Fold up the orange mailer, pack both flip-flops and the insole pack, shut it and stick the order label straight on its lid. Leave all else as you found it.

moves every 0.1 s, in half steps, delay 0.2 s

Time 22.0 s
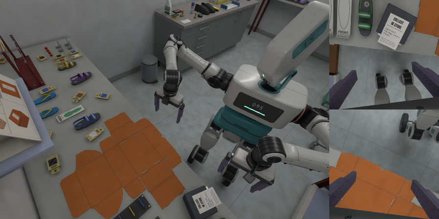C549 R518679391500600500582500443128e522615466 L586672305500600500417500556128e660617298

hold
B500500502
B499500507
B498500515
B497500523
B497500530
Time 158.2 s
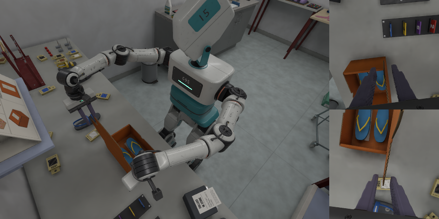C549 R421677376511599493428503430028e452622444 L486677308484597521428503431035e561629328

R502500500500500500493 L500498500500500500493
hold
R500500500500500500495 L500500500500500500493
hold
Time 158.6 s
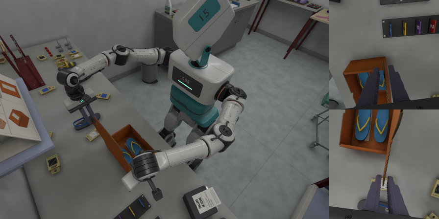C549 R421677376511599493428503430014e452622444 L486677308484597521428503431021e561629328

R500500500500500500497 L500500500500500500495
hold
R500500500500500500497 L500500500500500500497
L500500500
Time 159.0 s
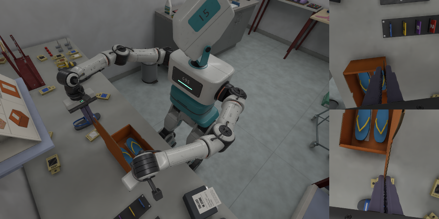C549 R421677375510599493428503430003e452622444 L486677307484597521428503431009e561629328

R502500502500502498500 L502500502500498500497
R509498507500514500504e490486521 L507500509500484500500
R517498513500530500500e483478541 L513500515500470500500
R521498516500536500500 L514500521500466500504
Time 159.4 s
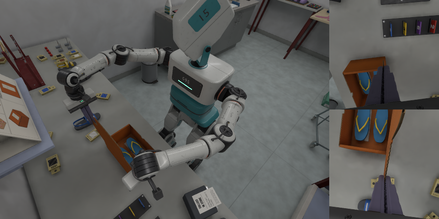C549 R421677376510599493427503432002e452622444 L486677308484597520430503429002e562629328

R523500514502536498500 L512500521500464498500
R523500512502538498500 L510500523500464498500
R523498510500538500500 L510500523500464498500
R525498508500536500500 L510500525500464500500
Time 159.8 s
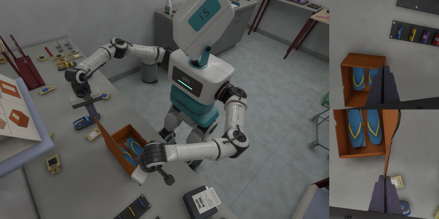C549 R426677379508599491411503454002e449617453 L489677312479597514451503413002e572629323

R526498506500536500500 L508500525500464500500
R526498504500538500500 L506500525500464500500
R526500502500538500500 L504500526500464500500e516486499
R528500502500536500500e505480512 L502500526498464500500
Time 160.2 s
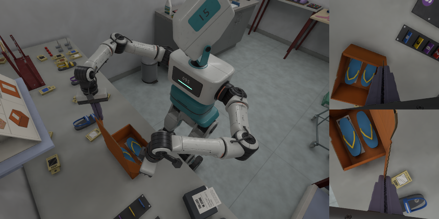C549 R431677381503599490402501481002e448614460 L491677317476597507477502403002e580628320

R528500500500536500500 L502502526498464502500
R528500498498536502500 L502502526498464502500
R528502498498536502500 L500502528498466504500
R528502498496536502500 L498504528498466504500
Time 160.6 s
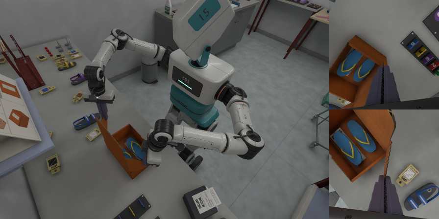C549 R437677381499599488400500510002e448610463 L492677323474597498506500400002e583625320

R528502496496536504500 L498504528498466506500
R528504496494536503500 L498506528497466508500
R528506496492534503500 L498506528497466508500
R529508494492534503500 L496508528495466510500
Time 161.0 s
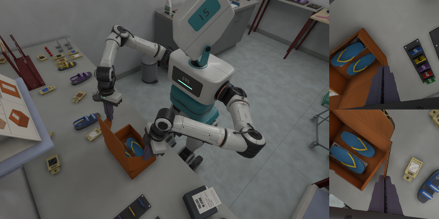C549 R443678381492599486407498537002e450607465 L492678329473596489532498405002e583623321

R529508494490534505500 L496510528495466512500
R527510494487534507500e516476501 L496512526495468514500
R527512494485532507500e518474498 L496514526495470514500
R524514496485528509500 L498516526493472515500
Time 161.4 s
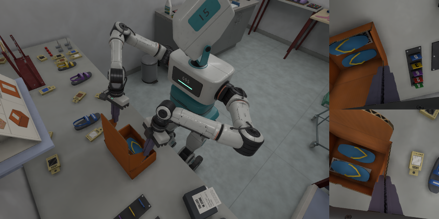C549 R449680380483597482420498561002e452603466 L491680335470592477556498417002e581622322

R524516498483524511500 L500520524489476517500
R522524506479516516500 L508526521484486521500
R519530514478506520500e505492508 L515534517480496524500e500508498
R517534515478502524500e494508501 L515538513478500524500
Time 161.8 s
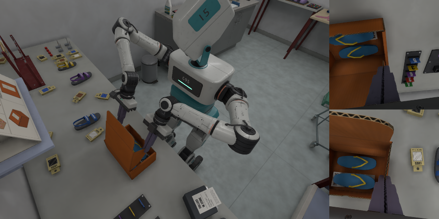C549 R454684379470592474435501576002e456597465 L491684340463585463571501430002e578621323

R513538513476500524500e491516487 L513538513476500524500
R511540511476500524500e482536474 L511540511476498524500
R511536509478500522500e479548464 L509538511480500522500
R508522503487500513500 L505522506489500513500
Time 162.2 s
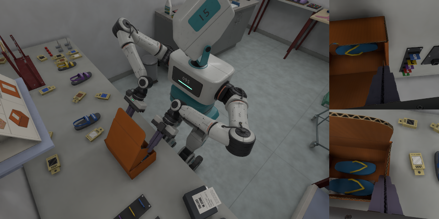C549 R458691382453578458435502576002e456597465 L494691344447568449571502430002e577624322

R502508498496500502500
L500500500500500498500
R500500500
R500500500500500500520
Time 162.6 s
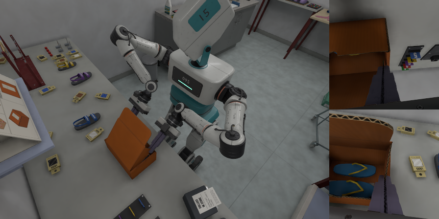C549 R459695383447569451435503576002e453604460 L495695345442559444571503430002e572630323

L498500500500500500500
hold
hold
hold
hold
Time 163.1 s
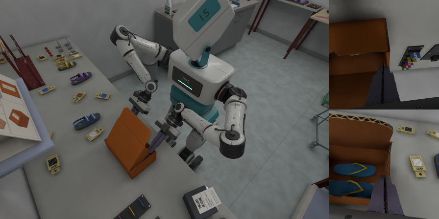C549 R459695383447569451435503576014e453604460 L495695345442559444571503430002e572630323

R500500504502500496500
R512494525511498483500
R520486546519496469510
R504474550511492467500 L500502500
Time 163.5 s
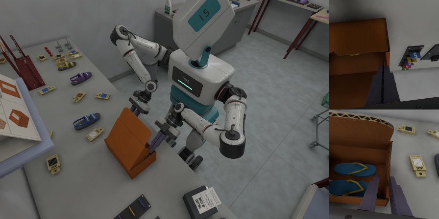C549 R459695384448570452435503576022e453604460 L495695345442559444571503430002e572630323

R480462544496488472522e469540652
R469448534496476480500e473566650
R470438520501462488514e490558618
R474428504504452494500e504530573
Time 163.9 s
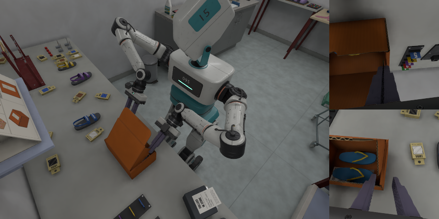C549 R460690393468583454432514572045e449605486 L495695345442559444571503430002e572630323

R478422496508444501513e501520532
R485420489510436503500e494512498
R489422483512432503509
R499428470510430505500
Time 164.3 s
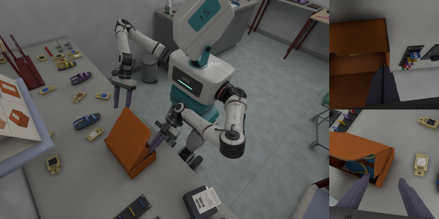C549 R454674396490585449412517545072e448615504 L495695345442559444571503430002e572630323

R512440455505430508506
R521458438501432510500
R530470424499434510504
R537482419499438512500
